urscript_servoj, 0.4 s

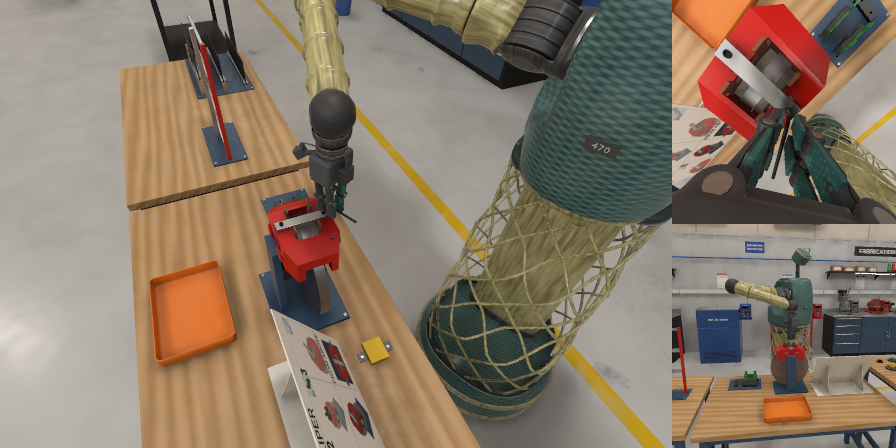R joints 128 74 40 128 89 75 138, 544 -392 362, 0 -3 -100, -100 -4 0, 14. Torso joints 801. Base. Camera 986 34 944, -51 -47 -72, -68 73 1
servoj([2.2316, 1.2847, 0.6974, 2.2363, 1.5482, 1.3042, 2.4081])
rq_move(223)
set_torso([0.801])
set_base([0.000, 0.000, 0.0000])

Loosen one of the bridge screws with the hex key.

servoj([2.2321, 1.2857, 0.6963, 2.2361, 1.5472, 1.3061, 2.4068])
rq_move(255)
